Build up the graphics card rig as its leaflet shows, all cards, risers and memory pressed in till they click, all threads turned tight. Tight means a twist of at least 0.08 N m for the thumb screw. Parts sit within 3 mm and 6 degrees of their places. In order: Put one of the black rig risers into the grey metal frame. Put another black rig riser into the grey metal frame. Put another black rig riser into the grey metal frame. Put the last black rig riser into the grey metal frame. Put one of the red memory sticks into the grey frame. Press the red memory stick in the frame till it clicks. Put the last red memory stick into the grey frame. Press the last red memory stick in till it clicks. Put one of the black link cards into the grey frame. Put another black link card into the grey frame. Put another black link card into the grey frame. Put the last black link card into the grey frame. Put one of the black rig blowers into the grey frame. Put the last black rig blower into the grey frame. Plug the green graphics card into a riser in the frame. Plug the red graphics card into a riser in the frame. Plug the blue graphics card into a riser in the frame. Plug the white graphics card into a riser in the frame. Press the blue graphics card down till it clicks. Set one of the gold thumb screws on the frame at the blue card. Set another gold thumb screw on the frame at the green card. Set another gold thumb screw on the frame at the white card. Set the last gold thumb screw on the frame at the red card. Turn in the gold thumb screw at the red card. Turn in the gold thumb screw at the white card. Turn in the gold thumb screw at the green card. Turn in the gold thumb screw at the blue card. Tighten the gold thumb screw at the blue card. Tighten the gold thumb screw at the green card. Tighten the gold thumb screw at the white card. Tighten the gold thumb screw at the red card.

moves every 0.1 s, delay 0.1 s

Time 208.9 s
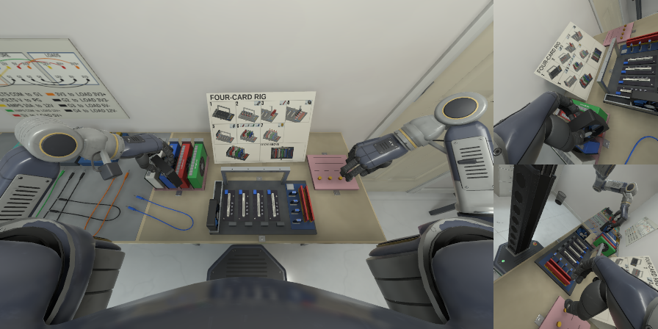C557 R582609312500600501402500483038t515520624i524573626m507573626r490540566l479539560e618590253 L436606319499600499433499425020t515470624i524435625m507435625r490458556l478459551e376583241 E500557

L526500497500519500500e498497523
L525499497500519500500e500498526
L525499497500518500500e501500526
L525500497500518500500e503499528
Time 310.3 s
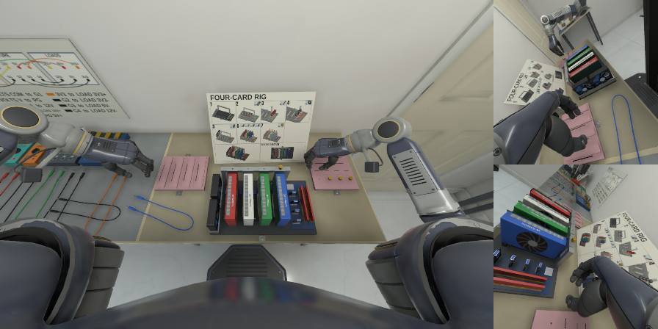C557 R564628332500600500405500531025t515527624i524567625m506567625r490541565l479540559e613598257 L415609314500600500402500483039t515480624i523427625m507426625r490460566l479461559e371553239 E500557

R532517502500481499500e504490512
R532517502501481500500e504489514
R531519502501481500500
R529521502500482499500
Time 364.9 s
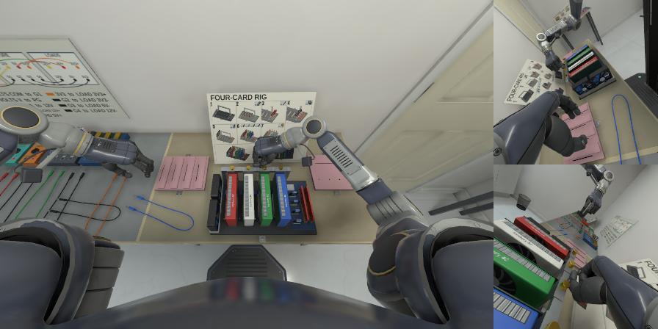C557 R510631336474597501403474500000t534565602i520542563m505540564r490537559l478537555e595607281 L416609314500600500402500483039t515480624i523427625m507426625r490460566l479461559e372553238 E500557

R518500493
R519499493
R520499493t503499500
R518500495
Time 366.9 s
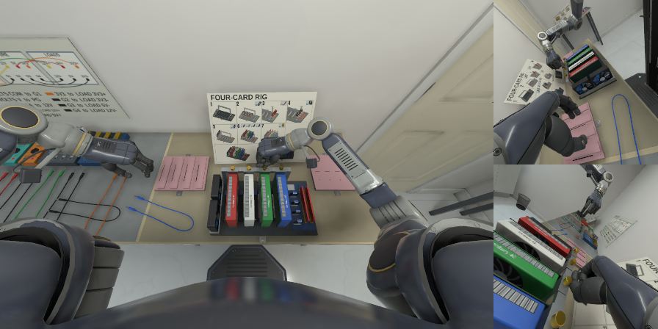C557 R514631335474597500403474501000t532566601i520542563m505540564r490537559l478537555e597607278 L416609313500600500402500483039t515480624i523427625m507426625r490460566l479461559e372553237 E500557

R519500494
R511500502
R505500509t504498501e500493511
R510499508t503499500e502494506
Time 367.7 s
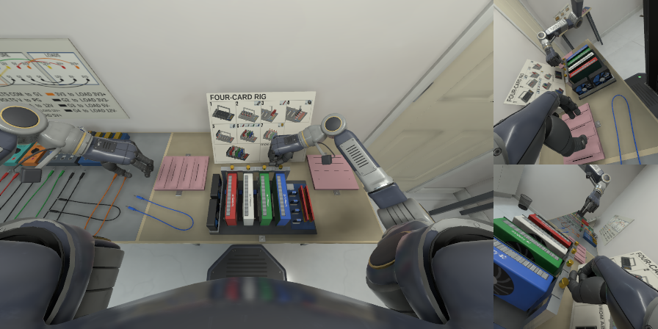C557 R524631337474597500403474500000t536565602i520542563m505540564r490537559l478537555e599606276 L415609314500600500402500483039t515480624i523427625m507426625r490460566l479461559e371553238 E500557

R513500492
R517500493500499500500
R519499493t503499500
R519499493t504499500
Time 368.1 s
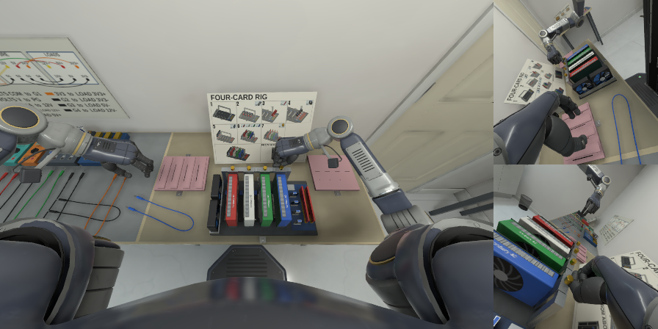C557 R528631335474597500403474500000t532566602i520542563m505540564r490537559l478537555e601607271 L416609313500600500402500483039t515480624i523427625m507426625r490460566l479461559e372553237 E500557

R518500495
R511500502t505499500e503494504
R500499509t505499500
R481499508t503500500
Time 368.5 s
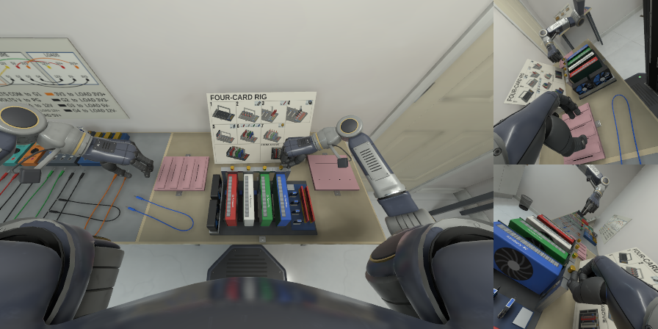C557 R534631336474597500403474500000t534565602i520542563m505540564r490537559l478537555e602606271 L415609313500600500402500483039t515480624i523427625m507426625r490460566l479461559e372553237 E500557

R466500502t501501500
R474500493t498501500
R492500486
R507499488e505502490
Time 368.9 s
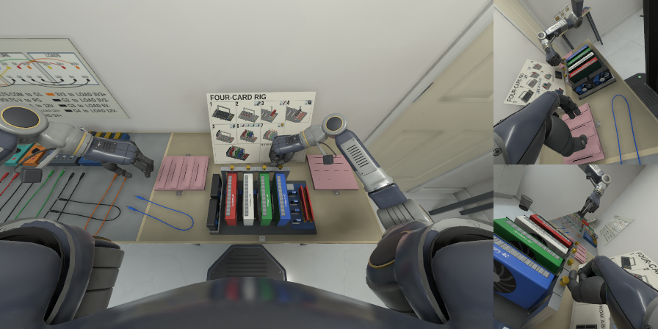C557 R524631337474597500403474500000t536565602i520542563m505540564r490537559l478537555e599607276 L415609314500600500402500483039t515480624i523427625m507426625r490460566l479461559e372553238 E500557

R514500492e506499492
R518500493e505499492
R520500493
R520499493t503499500
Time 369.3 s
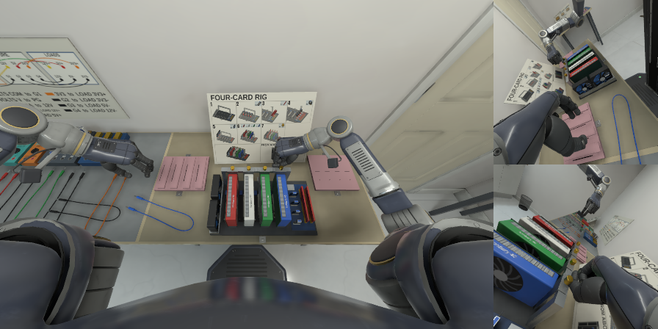C557 R528631335474597500403474500000t532566602i520542563m505540564r490537559l478537555e601607272 L416609313500600500402500483039t515480624i523427625m507426625r490460566l479461559e372553237 E500557

R518500494t504499500
R511500502
R501499509
R482499508t503500499
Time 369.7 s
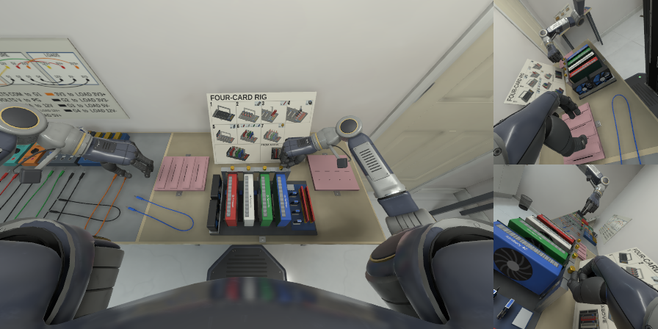C557 R534631336474597500403474501000t534565602i520542563m505540564r490537559l478537555e602606271 L415609313500600500402500483039t515480624i523427625m507426625r490460566l479461559e372553237 E500557

R467500502t500500499e492500514
R475500493e496502504
R492499486t498500500e501504492
R506499488
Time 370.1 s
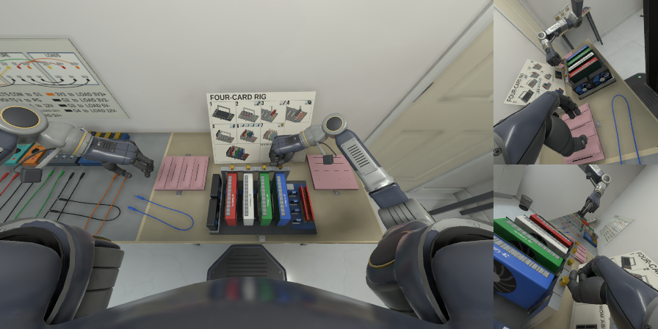C557 R524631337475597500403475500000t536565601i520542563m505540564r490537559l478537555e599606276 L415609314500600500402500483039t515480624i523427625m507426625r490460566l479461559e372553238 E500557

R514500492t501501500
R518500493
R520500493
R520500493t504499500
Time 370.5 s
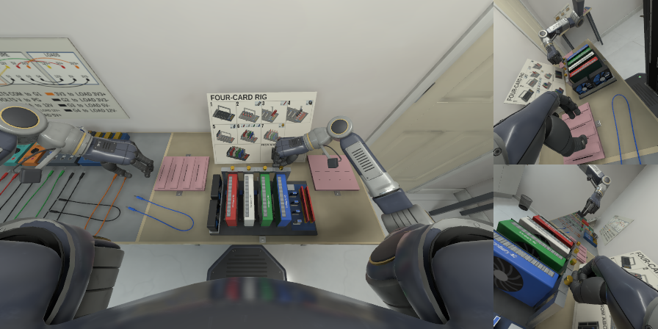C557 R528631335474597500403474500000t532566602i520542563m505540564r490537559l478537555e601607272 L416609313500600500402500483039t515480624i523427625m507426625r490460566l479461559e372553237 E500557

R519500495
R512500502t505499501
R501499509t505499501
R482499508t504500500e495496516
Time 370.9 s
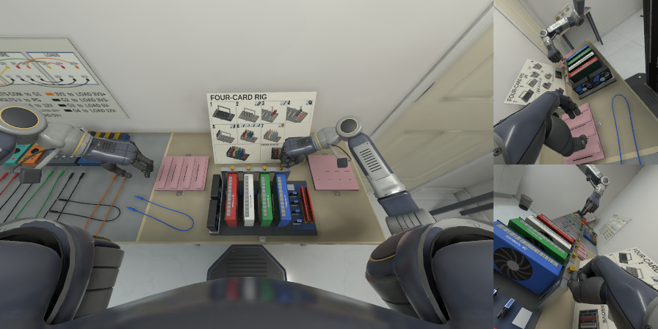C557 R534631336474597500403474501000t533565602i520542563m505540564r490537559l478537555e602606271 L416609313500600500402500483039t515480624i523427625m507426625r490460566l479461559e372553237 E500557

R467500502t500500499e492499514
R475500493t498501499e495503503
R492499486e500505492
R507499488
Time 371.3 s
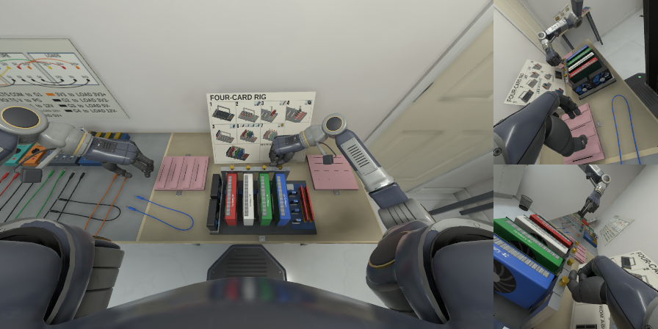C557 R524631337475597500403475500000t536565602i520542563m505540564r490537559l478537555e599606276 L415609314500600500402500483039t515480624i523427625m507426625r490460566l479461559e372553238 E500557

R514500492
R518500493
R520500493
R520499493t503499500
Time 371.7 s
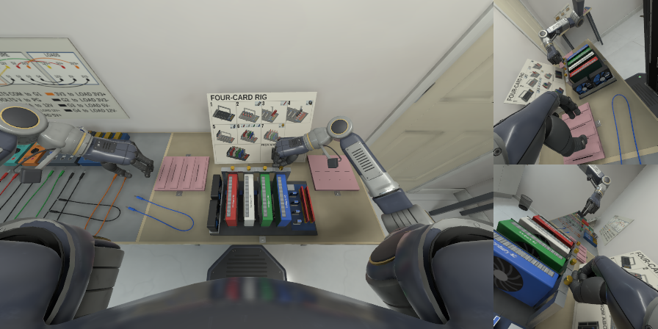C557 R528631335474597500403474500000t532566601i520542563m505540564r490537559l478537555e601607272 L416609313500600500402500483039t515480624i523427625m507426625r490460566l479461559e372553237 E500557

R519500494t504499500
R512500502
R501499509
R482499508t504499500e495496517
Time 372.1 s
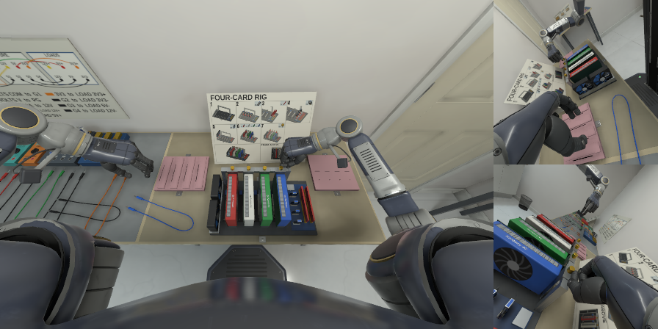C557 R534631336474597500403474501000t533566601i520542563m505540564r490537559l478537555e602606271 L415609313500600500402500483039t515480624i523427625m507426625r490460566l479461559e372553237 E500557

R467500502t501500500e493499514
R475500493t499500500
R492499486
R506499488t498501500
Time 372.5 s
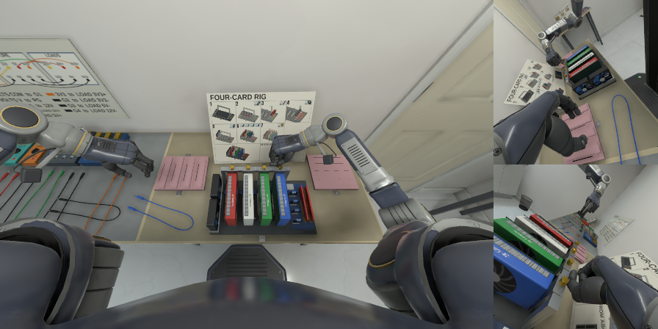C557 R524631337475597500403475500000t536565602i520542563m505540564r490537559l478537555e599606276 L415609314500600500402500483039t515480624i523427625m507426625r490460566l479461559e372553238 E500557

R514500491
R518500493
R520500493t503499500
R520500493t504499500
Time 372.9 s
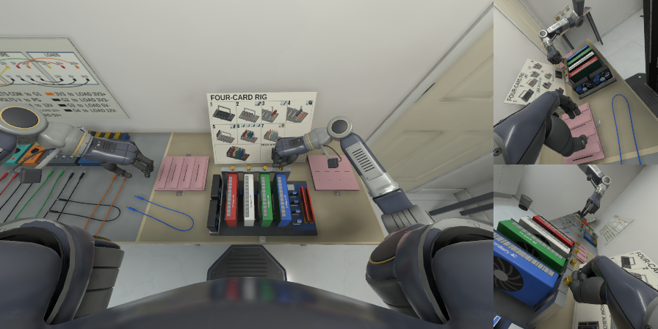C557 R528631335474597500403474500000t532566602i520542563m505540564r490537559l478537555e601607272 L416609313500600500402500483039t515480624i523427625m507426625r490460566l479461559e372553237 E500557

R519500495
R512500502e504495503
R504499509t505499501
R500499508t504499500
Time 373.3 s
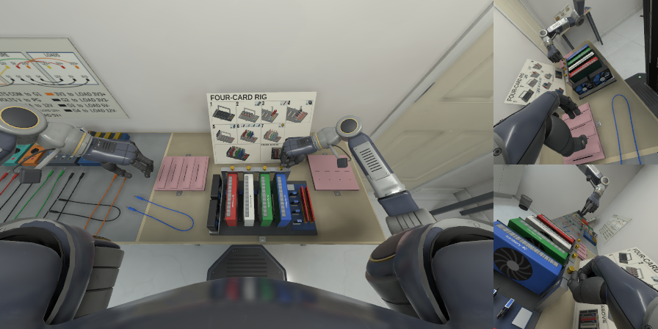C557 R534631336474597500403474501000t533565602i520542563m505540564r490537559l478537555e602606271 L416609313500600500402500483039t515480624i523427625m507426625r490460566l479461559e372553237 E500557

Rt500501500
R501500501t498501500
hold
R498499499
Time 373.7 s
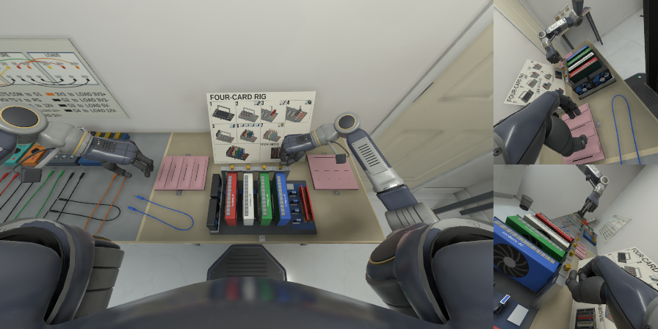C557 R534631339474597500403474500000t536565602i520542563m505540564r490537559l478537555e602605274 L415609314500600500402500483039t515480624i523427625m507426625r490460566l479461559e371553238 E500557

R481500498
R467500497
R475499491
R492499486e501503492
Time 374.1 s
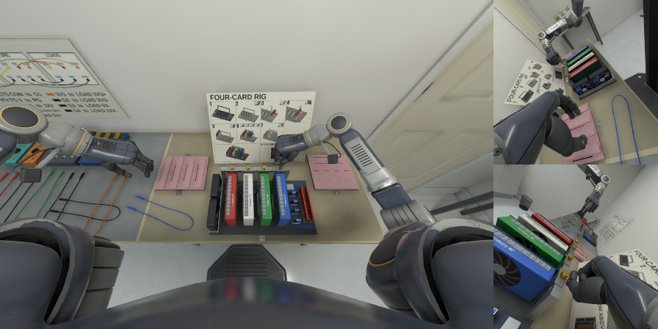C557 R526631339474597500403474499000t535565602i520542563m505540564r490537559l478537555e599606277 L415609314500600500402500483039t515480624i523427625m507426625r490460566l479461559e371553238 E500557

R506499489e505501490
R514500492t501500499
R518500493
R520500493
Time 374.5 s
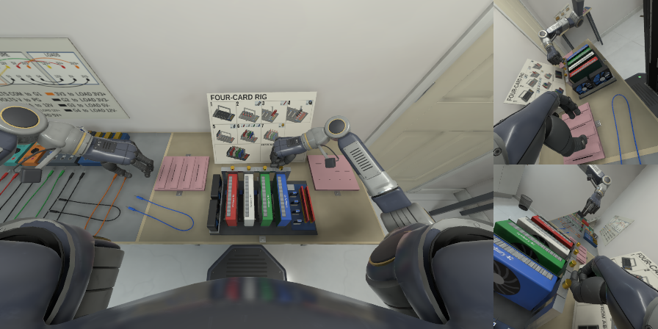C557 R526631335474597500403474500000t532566602i520542563m505540564r490537559l478537555e601606273 L416609313500600500402500483039t515480624i523427625m507426625r490460566l479461559e372553237 E500557

R520499493
R518500495t503499500
R511500502
R504499509t504499501
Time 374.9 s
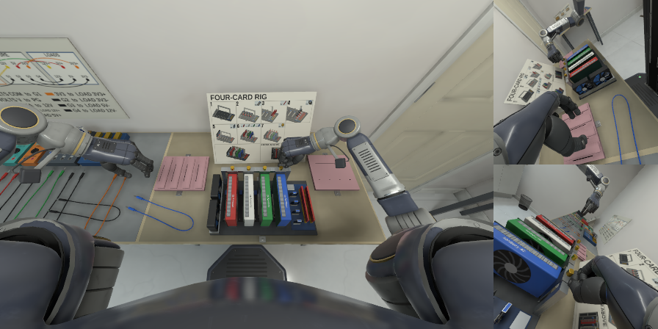C557 R532631335474597500403474501000t531566601i520542563m505540564r490537559l478537555e602606270 L416609313500600500402500483039t515480624i523427625m507426625r490460566l479461559e372553237 E500557

R500499509t503500500
Rt501500500
Rt499501500
hold
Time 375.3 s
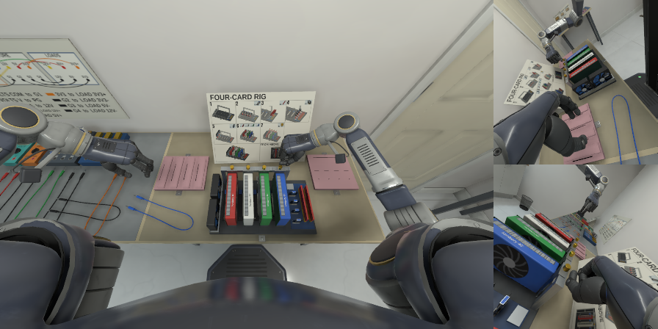C557 R533631339474597500403474500000t536565602i520542563m505540564r490537559l478537555e601605274 L415609314500600500402500483039t515480624i523427625m507426625r490460566l479461559e371553238 E500557

Ri500500501
Rt499494506i500495513m500499504
Rt499474518i500500539m500501525r500501501
Rt488446523i502529559m500526552r500501503l501501501
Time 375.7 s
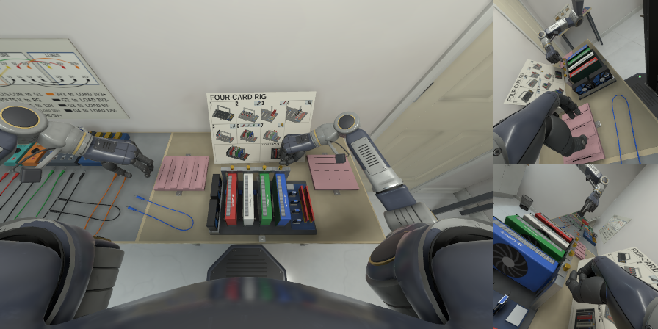C557 R534631339474597500403474500000t535564604i520540566m505540565r490537559l478537555e601605274 L415609314500600500402500483039t515480624i523427625m507426625r490460566l479461559e371553238 E500557

Rt484436515i505566548m501559554r500502506l501501503
Rt486447503i503557524m501558535
Rt489470497i501536502l501500502
Ri500513498m501519500l501500501
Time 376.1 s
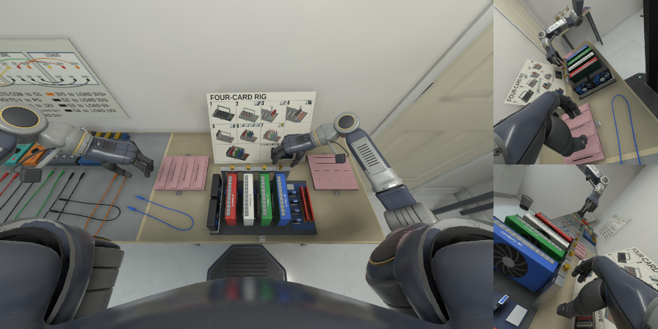C557 R534631339474597500403474500075t521500626i524592627m506587625r490539564l478538557e601605274 L415609314500600500402500483039t515480624i523427625m507426625r490460566l479461559e371553238 E500557

Rt496496499i500508498r500501501l501501501
Rr500501501
Rl500501501
Ri500499500m500499500r500500501
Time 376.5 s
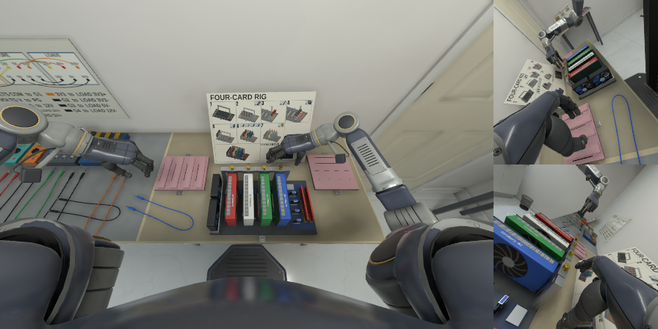C557 R534631339474597500403474500096t515488623i524605624m506606625r490540565l479539559e601605274 L415609314500600500402500483039t515480624i523427625m507426625r490460566l479461559e371553238 E500557

R501492499t500509501i500490501m500490500l500500501
R501481499t500511501i500488501m500487500e506490505
R499476496501497498500t500512501i500490500m500488500
R497478492502492495500t500512500i500491499m500488500
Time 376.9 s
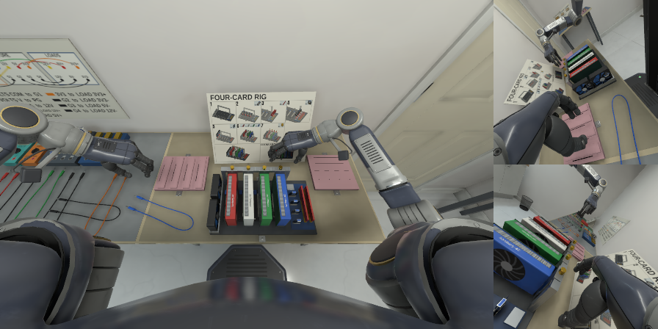C557 R534626339475597500403475499083t515497624i523594626m506595625r490540566l479539560e602603275 L415609314500600500402500483039t515480624i523427625m507426625r490460566l479461559e371553238 E500557

R495484490503487493500t500512500i500490499m500488500
R494490489503486492500t500513500i500489500m500488500
R494494488502486491500t500512500i500488500m500488500
R494498488501485491500t500511500i500488500m500488500
